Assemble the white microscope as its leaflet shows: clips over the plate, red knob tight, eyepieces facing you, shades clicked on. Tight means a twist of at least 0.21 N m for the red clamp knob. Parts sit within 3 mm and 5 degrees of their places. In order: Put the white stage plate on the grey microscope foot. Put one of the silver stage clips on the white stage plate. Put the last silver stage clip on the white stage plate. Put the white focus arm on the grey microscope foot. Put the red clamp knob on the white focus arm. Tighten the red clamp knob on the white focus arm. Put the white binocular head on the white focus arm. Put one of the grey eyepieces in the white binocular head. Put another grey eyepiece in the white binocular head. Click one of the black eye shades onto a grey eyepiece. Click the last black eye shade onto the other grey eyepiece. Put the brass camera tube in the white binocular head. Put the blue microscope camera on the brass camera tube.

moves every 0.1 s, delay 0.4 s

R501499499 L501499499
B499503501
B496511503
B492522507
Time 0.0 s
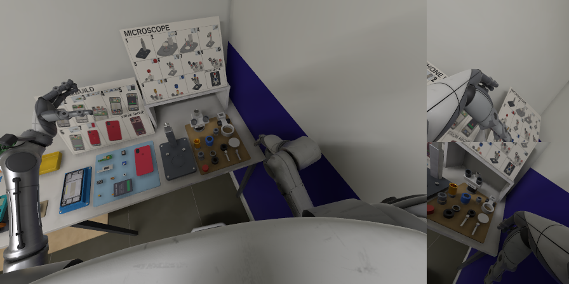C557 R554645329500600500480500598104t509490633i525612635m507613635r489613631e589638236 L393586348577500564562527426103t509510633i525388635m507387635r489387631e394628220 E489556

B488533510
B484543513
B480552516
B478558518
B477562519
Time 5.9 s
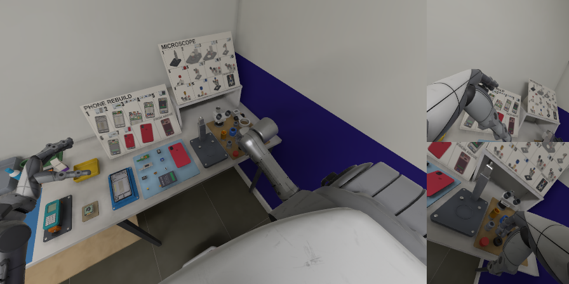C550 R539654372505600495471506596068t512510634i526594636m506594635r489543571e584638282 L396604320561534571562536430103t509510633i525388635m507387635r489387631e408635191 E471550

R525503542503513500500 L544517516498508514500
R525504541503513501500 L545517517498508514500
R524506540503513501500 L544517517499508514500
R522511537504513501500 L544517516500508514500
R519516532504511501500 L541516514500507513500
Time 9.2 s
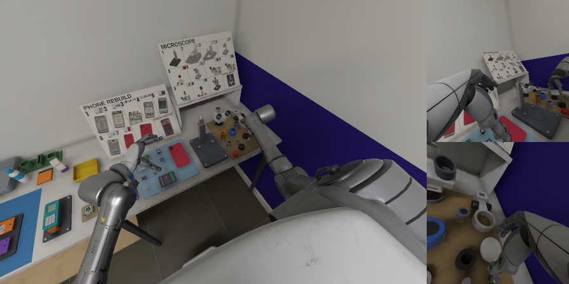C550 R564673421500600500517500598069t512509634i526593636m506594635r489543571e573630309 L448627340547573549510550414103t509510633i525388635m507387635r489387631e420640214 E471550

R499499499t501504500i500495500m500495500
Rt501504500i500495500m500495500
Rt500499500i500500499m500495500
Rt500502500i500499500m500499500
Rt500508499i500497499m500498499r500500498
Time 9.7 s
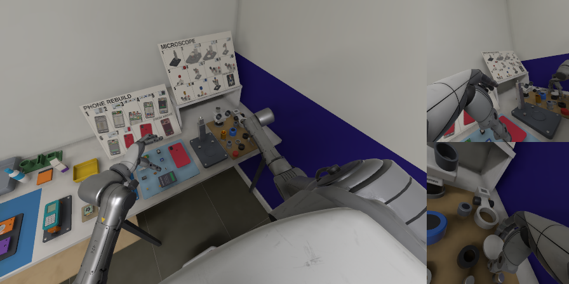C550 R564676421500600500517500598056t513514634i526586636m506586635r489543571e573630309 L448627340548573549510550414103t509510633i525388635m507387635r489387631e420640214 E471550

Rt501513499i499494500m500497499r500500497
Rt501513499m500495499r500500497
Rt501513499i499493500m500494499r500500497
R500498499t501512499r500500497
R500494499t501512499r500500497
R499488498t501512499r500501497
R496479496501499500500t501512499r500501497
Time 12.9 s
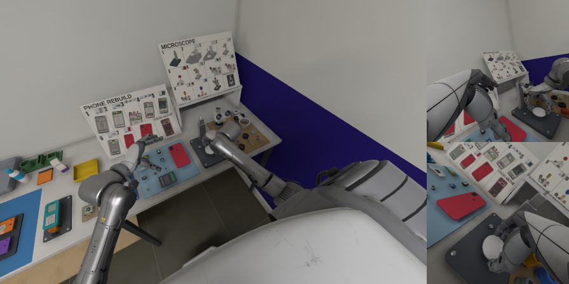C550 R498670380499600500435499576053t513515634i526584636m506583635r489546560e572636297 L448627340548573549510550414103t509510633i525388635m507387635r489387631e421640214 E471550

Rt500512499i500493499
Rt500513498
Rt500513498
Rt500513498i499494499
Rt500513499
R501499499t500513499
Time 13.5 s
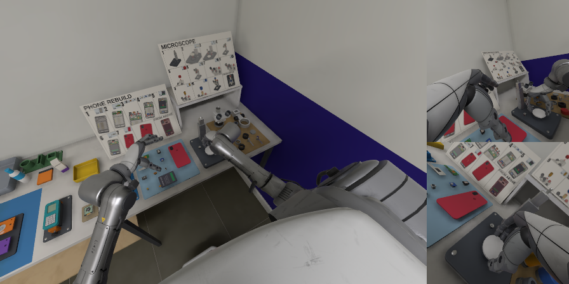C550 R498671380499600500435499576053t513515634i526584636m506583635r489546560e572636297 L448627340548573549510550414103t509510633i525388635m507387635r489387631e421640214 E471550

Rt500512499
Rt500513498
R500499499t500513498
Rt500513498
R500500500t500512499
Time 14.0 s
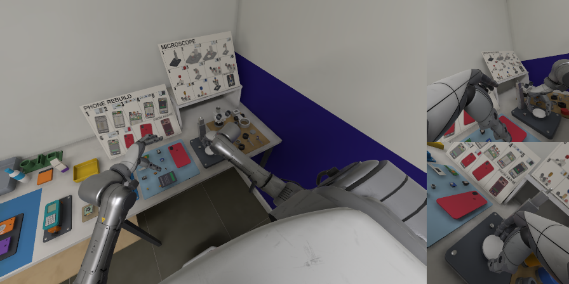C550 R498671380499600500435499576053t513515634i526584635m506583635r489546560e572636297 L448627340548573549510550414103t509510633i525388635m507387635r489387631e421640214 E471550

R500502500t500512499
R499503501t500512499
R499503502t500513499
R500503502t500513499
R500503501t500513499
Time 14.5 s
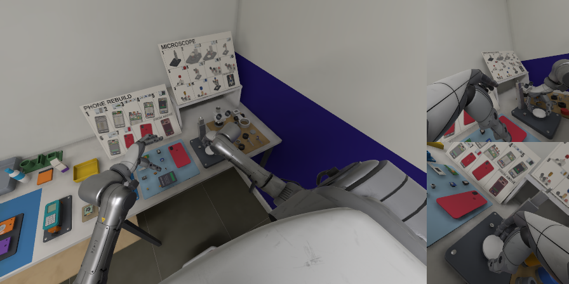C550 R498671380499600500435499576053t513515634i526584635m506583635r489546560e572636297 L448627340548573549510550414103t509510633i525388635m507387635r489387631e421640214 E471550

R500502499t500513498
R500501499t500513498
R500500499500500499500t500513498
Rt500512499
Rt500512499
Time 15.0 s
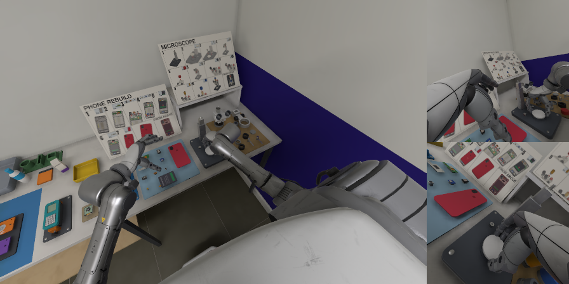C550 R498674382499600500435499576053t513515634i526584635m506583635r489546560e572636297 L448627340548573549510550414103t509510633i525388635m507387635r489387631e421640214 E471550

Rt500506500i500497500m500497500
R500499498t500501500i500501500m500500501
Rt500500499m500501500
R500499499t500500499i500501500m500501500
Rt500499500i500501500m500501500
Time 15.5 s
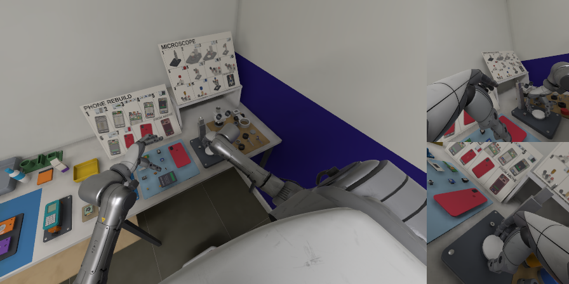C550 R498674382500600500435500576053t513515634i526584635m506583635r489546560e571636298 L448627340548573549510550414103t509510633i525388635m507387635r489387631e421640215 E471550

Ri500502500m500502500
Rt499496500i500505500m500506500r500500501
Rt500497500m500508500r500498505
Rt500499500m500508500r500497507
Rm500503500r500497507
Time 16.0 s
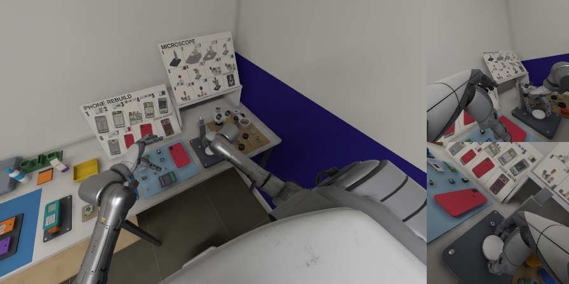C550 R498674382500600500435500576056t512513633i526586635m506584635r489546560e571636298 L448627340548573549510550414103t509510633i525388635m507387635r489387631e421640214 E471550

Rm500499500r500499506
R500498499r500500504
R500494499
R502488499t500503500i500497500m500498500r500500502
R508482500t501506500i500494500m500495500r500500501
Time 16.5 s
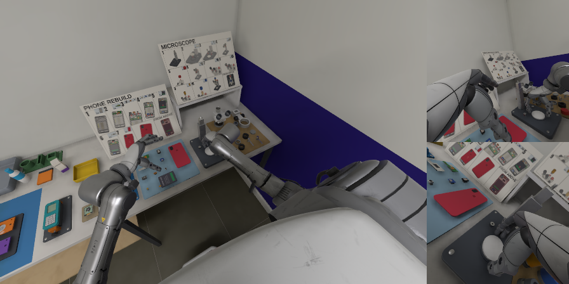C550 R498674382500600500435500576065t512510634i526590635m506593635r489543567e571636298 L448627340548573549510550414103t509510633i525388635m507387635r489387631e421640214 E471550

R516480502502500500500t502509500i500491500m500492500
R528480505506499501500t502511500i500490500m500490500
R538483507510499501500t502511500i500489500m500489500
R545486508514499501500t501509501i500489500m500489500
R546489509516499501500t501508501i500495500m500495500
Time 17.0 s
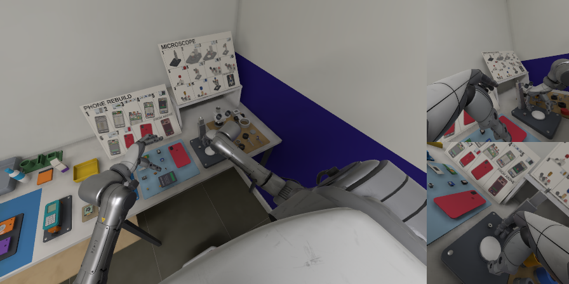C550 R500670382500600500435500576059t512513634i526588635m506589635r489543571e573636298 L448627340548573549510550414103t509510633i525388635m507387635r489387631e421640214 E471550

R546492510516498501500t500502500i499495500m500495500
R545495512513498501500t501503500m500496500
R545497514507499500500t500503499i499497499m500497499r500500499
R545498516502499499500t500500499i500499500m500499500r500501500
R545499518496499498500t500501500i500501500r500500501
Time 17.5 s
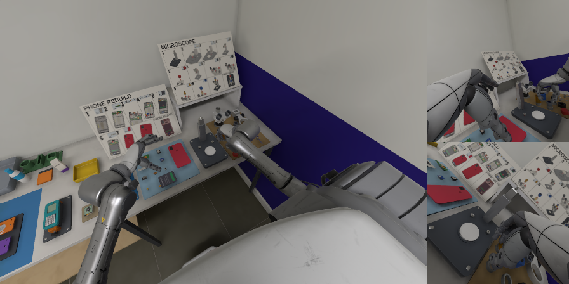C550 R518662387498598519434484573029t515528635i526572636m506574635r489543571e588633292 L448627340548573549510550414103t509510633i525388635m507387635r489387631e420640214 E471550

R545501518490499497500i501501500m501499500r500500501
R544502520486499497500
R542504520485499497500m500499500
R539506519487499497500
R535507517490499497500e505478525
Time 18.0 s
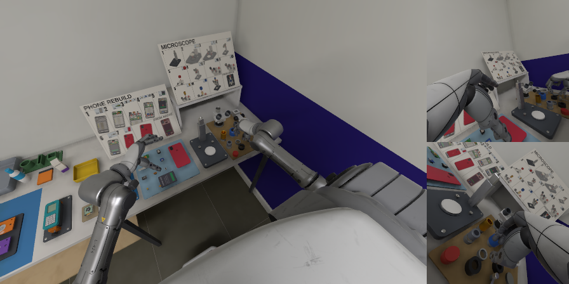C550 R541661396498596528432478570024t515530634i525570635m506571635r489544571e606624291 L448627340548573549510550414103t509510633i525388635m507387635r489387631e420640215 E471550

R527509512e500489516
R518509508498499499500e497496509
R509507503
R502503500500500500500
R499501498
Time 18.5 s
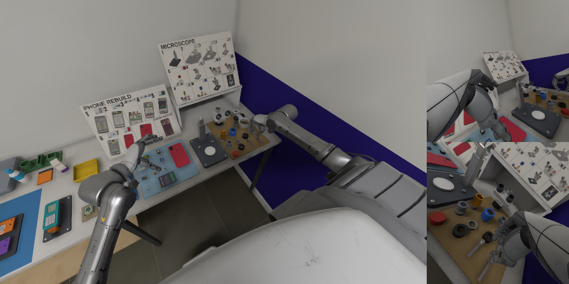C550 R562664405503600506430498571023t515531634i526570635m507570635r489543572e615607306 L448627340547573549510550414103t509510633i525388635m507387635r489387631e420640214 E471550

hold
R500499499
hold
hold
hold
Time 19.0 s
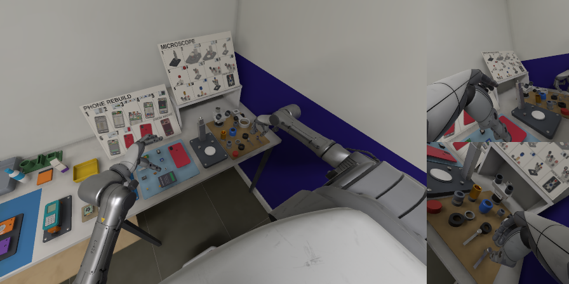C550 R567668408503600504429500571023t515531634i526570635m507570635r489543572e614606308 L448627340548573549510550414103t509510633i525388635m507387635r489387631e420640214 E471550

hold
hold
R499498498
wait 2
R499503498
R499507498
R499510498
R500511498t500502500i500499500m500498500
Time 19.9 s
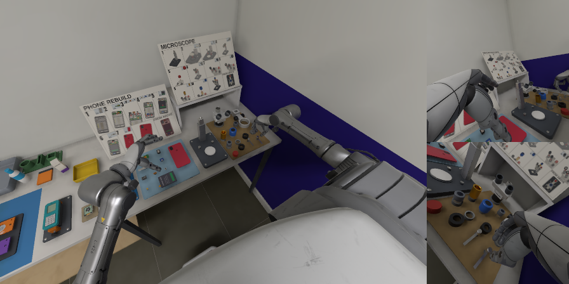C550 R567668408503600504429500571023t515531634i526570635m507570635r489543572e615606308 L448627340548573549510550414103t509510633i525388635m507387635r489387631e420640214 E471550

R500511498t501505500i500496500m500495500
R499508499501499500500t501505500m500495500
R499504499t501505500i500496500m500495500
Rt501505500i500496500m500495500
Rt500500499i500496500m500495500
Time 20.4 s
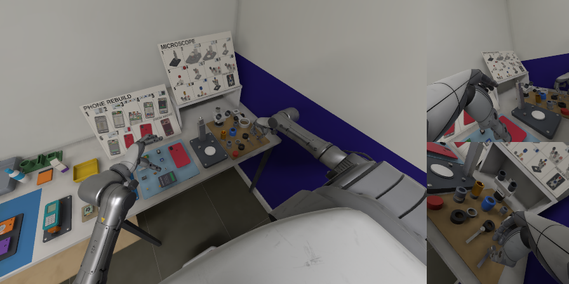C550 R567672408503600504429500571022t515531634i526570635m507569635r489543572e613608308 L448627340547573549510550414103t509510633i525388635m507387635r489387631e420640214 E471550

Rt500499500i500496501m500495500
Ri500496501m500495500
Ri499495500m500500499
Rt500502499i499494499m500499499
Rt501508498i499497498m500497498r500500499
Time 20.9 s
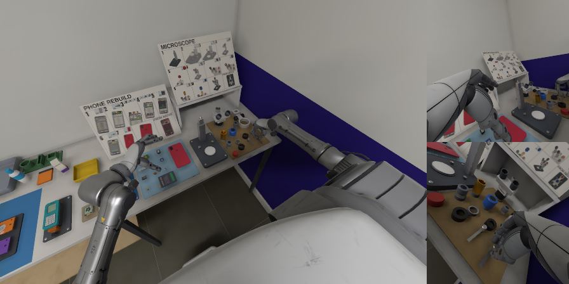C550 R567674408503600504429499570010t516536634i526563635m507561636r489543572e612609308 L448627340547573549510550414103t509510633i525388635m507387635r489387631e420640214 E471550

Rt501513496i499496498m500494498r500500497
Rt501512497
R500498499t501511497r500500497
R500494499t501510497r500500497
R499489498t501510497i499495498r500500497
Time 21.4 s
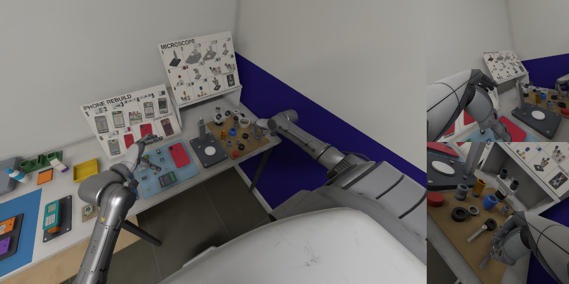C550 R567675408503600504429499570007t516535634i526558635m507558635r489543571e612609308 L448627340548573549510550414103t509510633i525388635m507387635r489387631e420640214 E471550

R497484496t501510497r500500497
R492480493t501510497r500501497
R483478487502497500500t500510497r500501497
R473478480504494500500t500510497r500501497
R466481474507492501500t501511497r500501497
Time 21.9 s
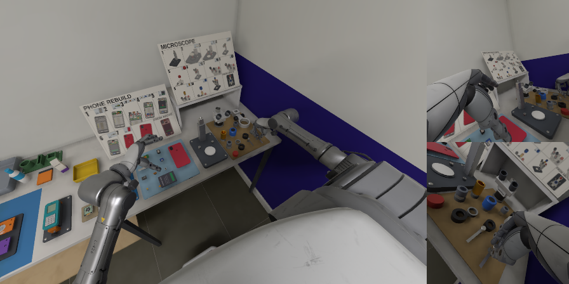C550 R567672407503600504429499570005t516537634i526558635m507558635r489544566e613608307 L448627340548573549510550414103t509510633i525388635m507387635r489387631e420640214 E471550

R461484472510490502500t501513496i499494498m499494497
R459488472512488503500t501514496m499493497r500501498
R458490473512488503500t501514496i498494498r500501499
R456492475511488501500t501514496i498493497
R455494477509489500500t501513496e486518493
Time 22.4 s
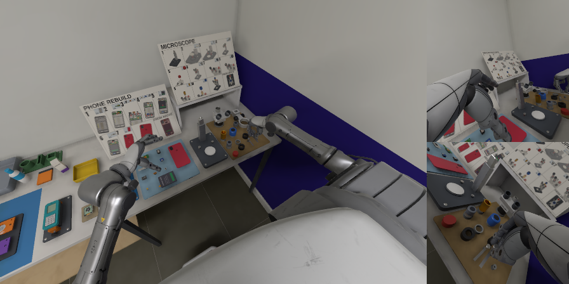C550 R555662399502599512423494563005t516537634i526558635m507558635r489545562e616608303 L448627340548573549510550414103t509510633i525388635m507387635r489387631e420640214 E471550

R453495480506489499500t500511497m500495498e483516501
R453496482503489498500t500509497i498495498m500496498e481511511
R452496486499489497500t500509497e480505522
R451498489495489497500t500509497e476501531
R450500493491489496500t500511497i499494498e471498540
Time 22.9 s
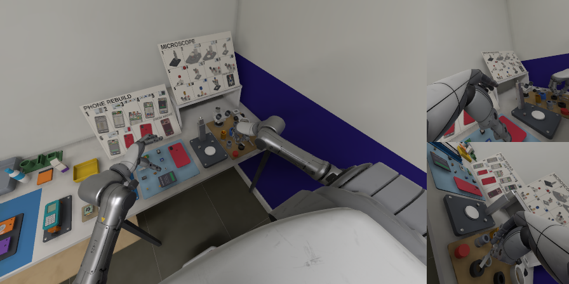C550 R533658387496595531412482544004t516538634i526559635m506557635r489546560e614615295 L448627340548573549510550414103t509510633i525388635m507387635r489387631e420640215 E471550

R451501496488489495500t500512497i499493498m500495498e466495545
R451503500487489495500t500514495m500494497
R451505505488490496500t500514495i498492497
R455509509490491497500t500513496
R460512512493493498500t500513496
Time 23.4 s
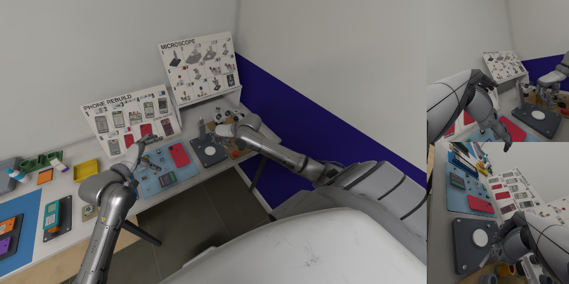C550 R508658381497597523404490527005t516537634i526559635m506557635r489546560e602618307 L448627340547573549510550414103t509510633i525388635m507387635r489387631e420640215 E471550

R471514511496495499500t500513496
R482514509t500514495i498493497
R492510504t500514495
R498506501t500514495
R500502499t500511497i498494498m500495498
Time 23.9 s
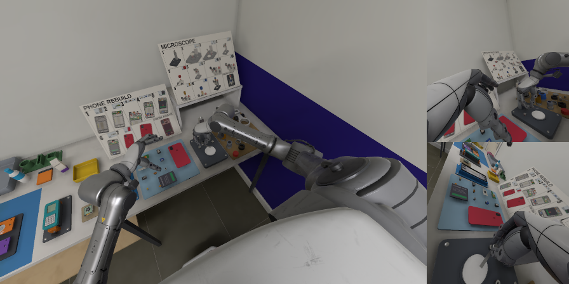C550 R485663385501600505401501512004t516537634i526558635m507557635r489546560e580615326 L448627340547573549510550414103t509510633i525388635m507387635r489387631e421640214 E471550

Rt499509497i498495498m500496498
Rt499509497
Rt499509497
Rt499510497
Rt499510497
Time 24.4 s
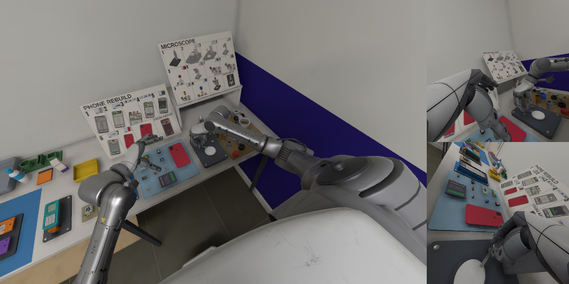C550 R482667387501600505401501511005t516537634i526559635m507557635r489546560e574615329 L448627340547573549510550414103t509510633i525388635m507387635r489387631e421640214 E471550

Rt499510497i499495498
Rt499510497
R500500499500501500500t499510497
R500502500498502499500t499510497
R500503500498503499500t499510497
R500504500499502499500t499510497
R500504499t499510497
R500504499t499510497
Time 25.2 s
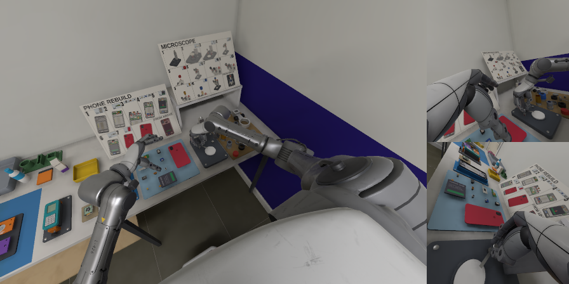C550 R482668387501600504401501512005t516537634i526559635m507557635r489546560e574616328 L448627340548573549510550414103t509510633i525388635m507387635r489387631e421640214 E471550

R500504499t499510497
R500505498t499510497
R500503498t499512497i499494498m499495498
R500501498t499513496i499493498m499494497
Rt499512497i499494498m500495498
